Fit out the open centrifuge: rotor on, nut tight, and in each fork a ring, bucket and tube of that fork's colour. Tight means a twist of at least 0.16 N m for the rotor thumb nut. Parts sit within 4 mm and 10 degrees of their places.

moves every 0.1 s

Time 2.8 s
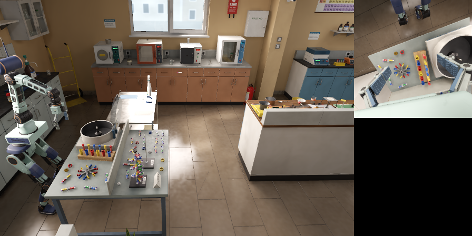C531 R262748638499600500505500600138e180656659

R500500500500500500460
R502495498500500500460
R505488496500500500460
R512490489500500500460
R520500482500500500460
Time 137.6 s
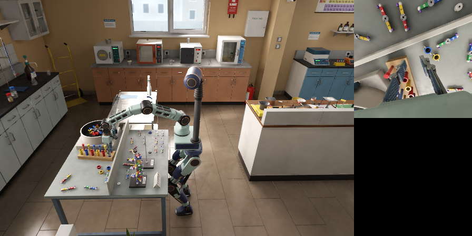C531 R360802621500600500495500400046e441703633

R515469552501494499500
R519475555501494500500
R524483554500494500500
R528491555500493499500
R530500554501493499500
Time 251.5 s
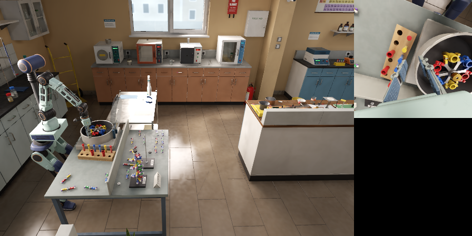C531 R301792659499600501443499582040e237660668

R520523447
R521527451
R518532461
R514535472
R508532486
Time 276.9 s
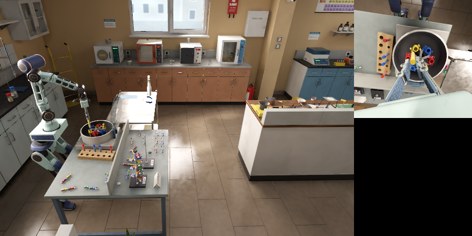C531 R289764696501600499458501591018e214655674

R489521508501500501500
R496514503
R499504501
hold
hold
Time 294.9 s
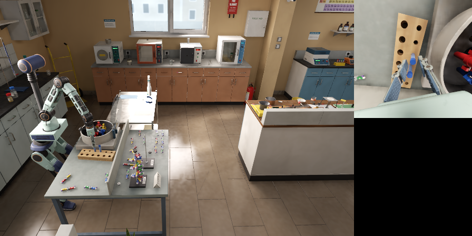C531 R311808651500600500462500592036e262671678

hold
R501500500500500500479
hold
R500500500
hold
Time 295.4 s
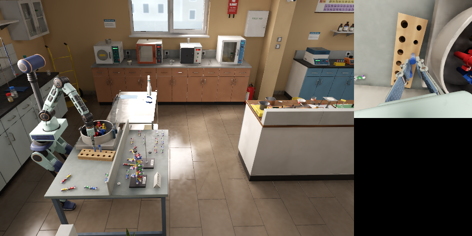C531 R311808651500600500462500592018e262671678

hold
hold
R500500500500500500495e501501505
Re503503511
Re504504515
Re505504517
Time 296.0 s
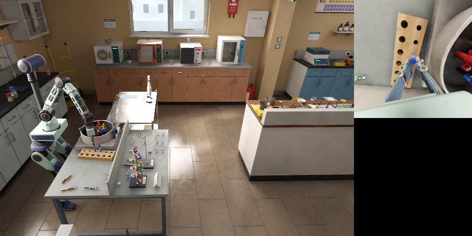C531 R311808651500600500462500592018e263672682

R500497500e502503516
R500486500e493496511
R498471501e481488506
R495457503
R491449508
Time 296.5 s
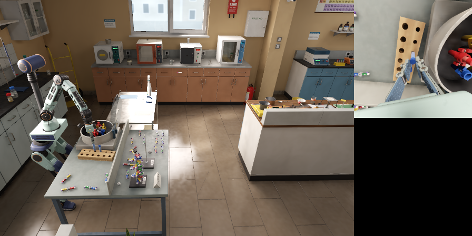C531 R310797652500600500462500592018e255668687

R485445514
R480445521
R477449529500501501500
R476455537
R477466548500501501500
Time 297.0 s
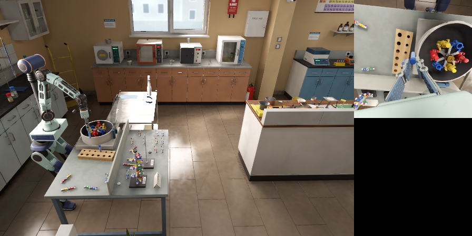C531 R300769665501600500462501593018e224656679

R480476556
R483482560
R483485563501501501500
R484489563
R485495561
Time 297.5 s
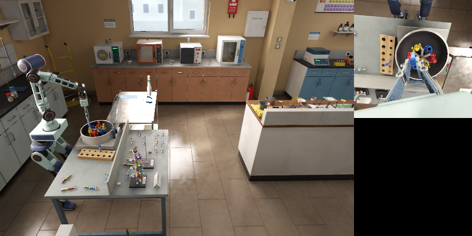C531 R291759696500600499464501593018e213655673

R489506553
R493516540
R497524525
R499525511
R499515504
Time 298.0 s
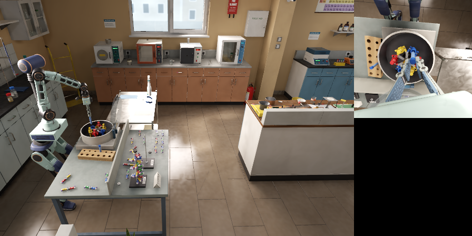C531 R287768714500600499464501593018e218656680

R500505501
hold
hold
R500504499
R500509499
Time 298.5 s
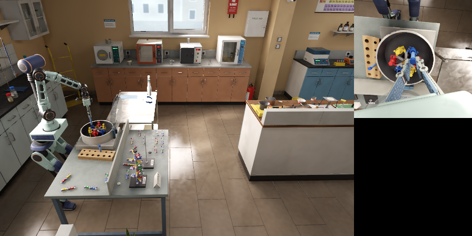C531 R287769714500600500464500593018e219656681

R501514499
R501517500
R501524500
R500531499
R500534499
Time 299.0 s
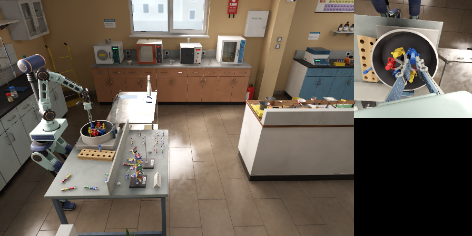C531 R287781714500600499464500593018e224657687

R500531500
R500523500e510505517
R500514500
R499506500
hold
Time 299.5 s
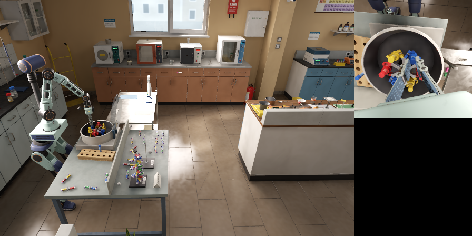C531 R287792714500600499464500593018e229659694

R500500500
hold
R500500500500500500518
hold
hold
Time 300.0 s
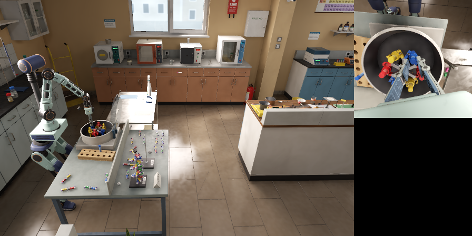C531 R287792714500600500464500593031e229659694

hold
R500498500
R500488500
R501479498
R507477489
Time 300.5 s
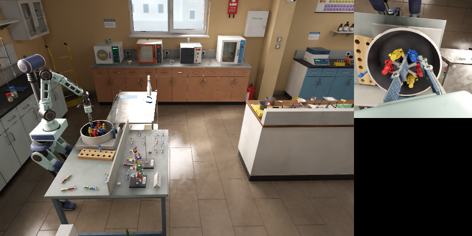C531 R288786713500600500464500593036e227658691

R514481478
R522488464
R527494454
R528500448
R528503445
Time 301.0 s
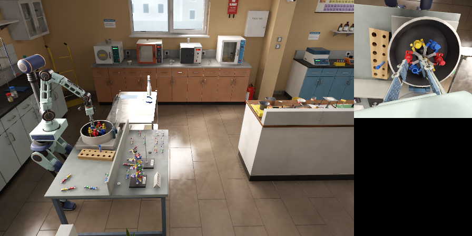C531 R300782691499600500464499593036e230658687

R529509446
R529514447
R529519450
R530522451
R530525453
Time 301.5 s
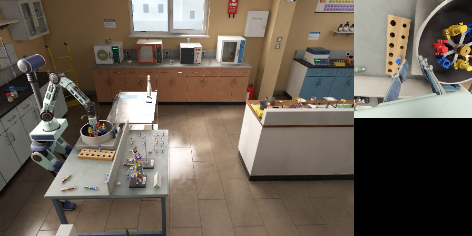C531 R316791663499600501464499593036e250665688

R527527456e543523492
R521531466
R514532477
R507528490
R502522498
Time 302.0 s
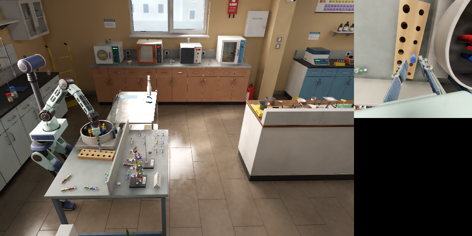C531 R324806650499600500464499593036e269676683

R500512501
R499504501
hold
hold
hold
hold
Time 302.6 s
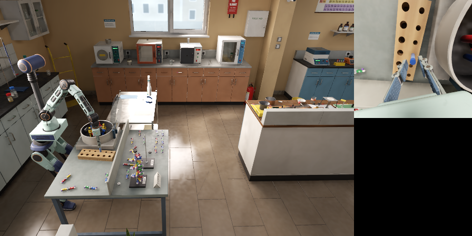C531 R324808650500600500464500593036e270677683

R500500500500500500479
hold
hold
hold
hold
hold
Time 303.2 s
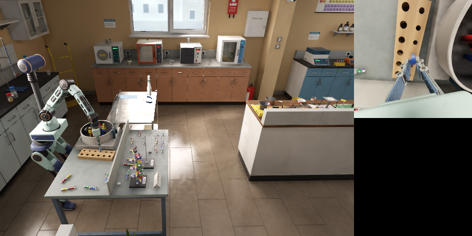C531 R324808650500600500464500593018e270677683

R500493500500500500495
R500482500
R499468502
R498458506
R497451512
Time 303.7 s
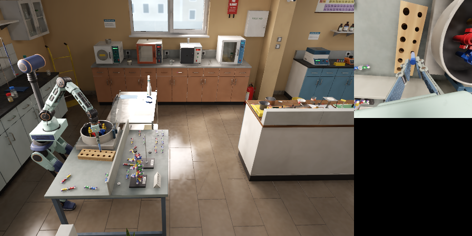C531 R324796651500600500464500593018e262672684

R495448521
R493448529e464482510
R492451535
R493458541
R496469547
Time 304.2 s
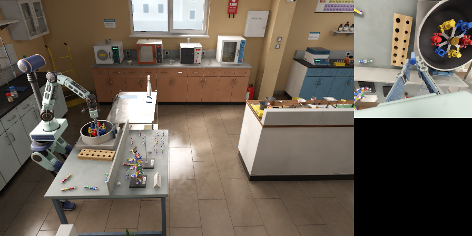C531 R320769667501600500464501593018e243662687

R496479553
R495486557
R494493552
R494502541
R495511527
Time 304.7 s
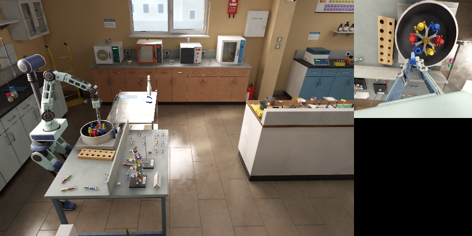C531 R318763694500600499464501593018e236660691

R497519515
R499518506
R500510502
hold
hold
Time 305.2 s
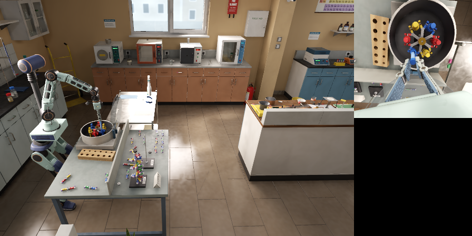C531 R317770698500600500464500593018e238661693

R500503501
R501508502
R501513502
R500517501
R500524500
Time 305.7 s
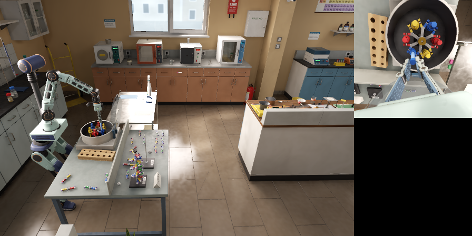C531 R317775699500600500464500593018e241662694

R501531500
R501533500e515509512
R500531500
R500523500
R500514500
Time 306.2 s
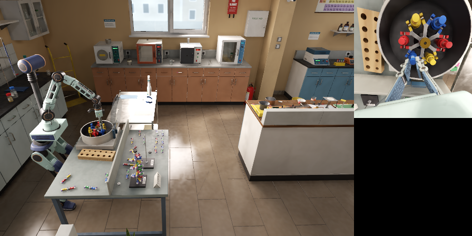C531 R317790699500600500464500593018e248667699

R500506500
hold
hold
R500499500500500500518
hold
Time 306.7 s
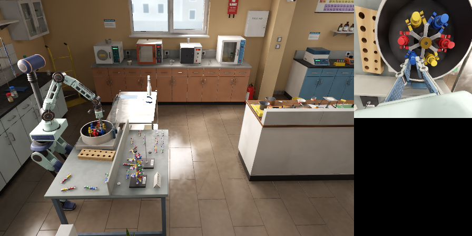C531 R317792699500600500464500593022e249667700

hold
hold
R500498500
R500487500
R499473500
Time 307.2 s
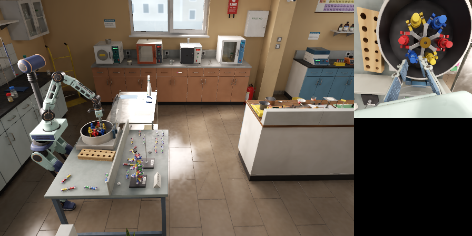C531 R317788699500600500464500593036e248666699

R497456501
R495444502
R492439504
R490440506
R489450508
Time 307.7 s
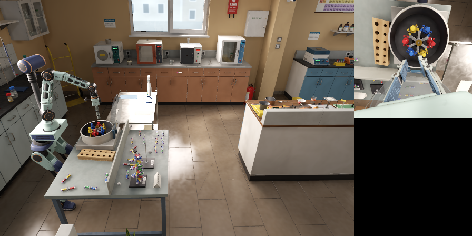C531 R314758701501600500464500593036e233659690

R488461510
R486477513
R485492514
R488509511
R494519506
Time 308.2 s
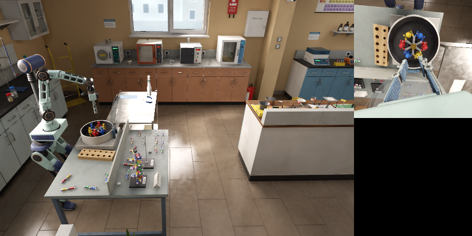C531 R307753706500600500464500593036e225657685

R498515503
hold
hold
hold
hold
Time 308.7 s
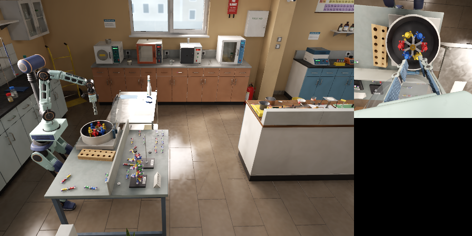C531 R307755707500600500464500593036e226657686

hold
hold
hold
hold
hold
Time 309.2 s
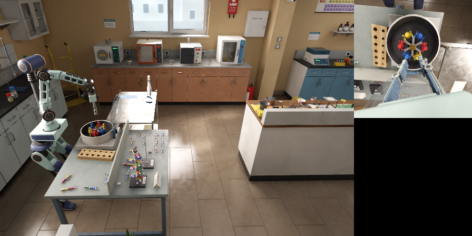C531 R307755707500600500464500593036e226657686

done
